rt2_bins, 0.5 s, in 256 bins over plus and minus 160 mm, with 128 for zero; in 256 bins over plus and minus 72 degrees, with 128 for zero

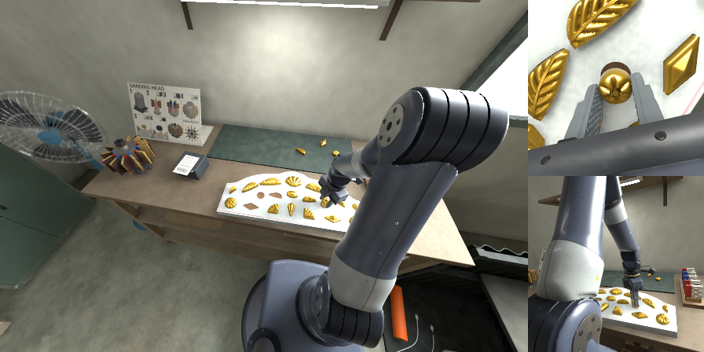R 428 -15 61, 0 0 -100, -82 -57 0, 33. Base. Camera 15 168 707, 60 12 -79, 19 -98 0

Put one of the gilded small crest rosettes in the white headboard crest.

0 128 128 124 128 128 130 190 128 128 128
